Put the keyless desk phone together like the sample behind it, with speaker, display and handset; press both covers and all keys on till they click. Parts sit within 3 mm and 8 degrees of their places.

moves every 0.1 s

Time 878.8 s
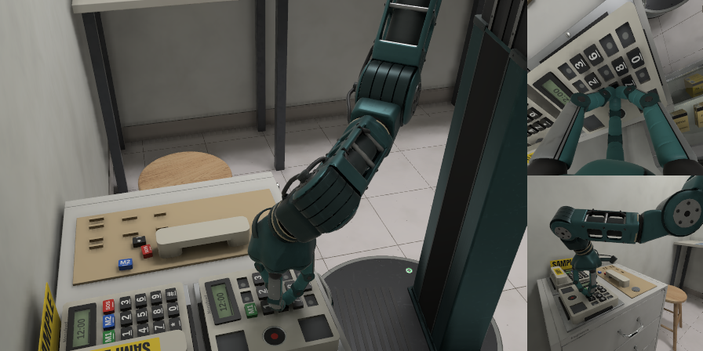C536 R505657390500600500570500429000t500492654i508504654m493504654e546593436

R500508501t500506497i493496496m508496496
hold
hold
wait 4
R500499502t500505498i495497497m506496497
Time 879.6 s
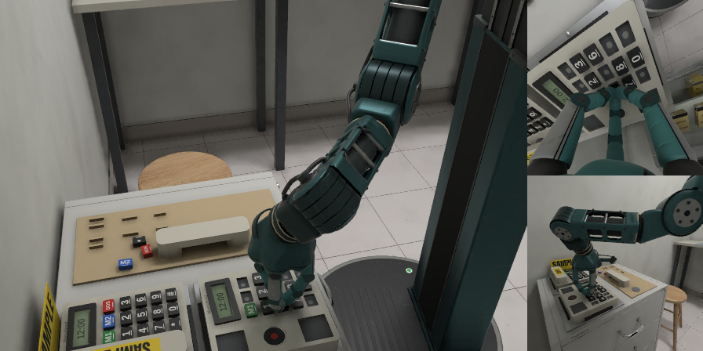C536 R504657390499600499570500429000t500493653i507504653m494504653e546593436

R500491505t500496499i502501499m498501499
R498484518t500484500i513508500m487508500
R496483534t500478500i519511500m481511500
R495489548500501500500t500482500m483510500
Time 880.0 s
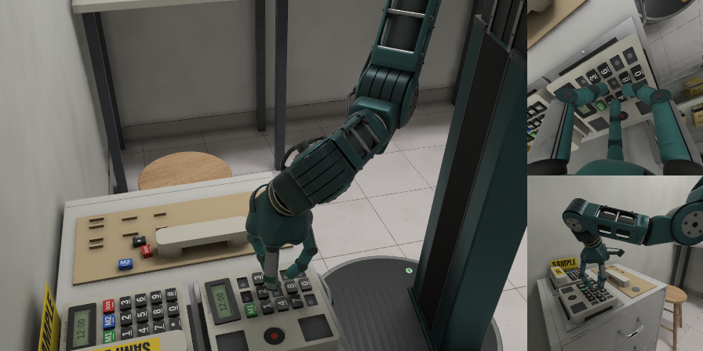C536 R503651400500600500570500429031t500475653i521512653m480511653e548598443

R494497555
R494500557501501500500
R494500557501501500500
R493500556501502500500
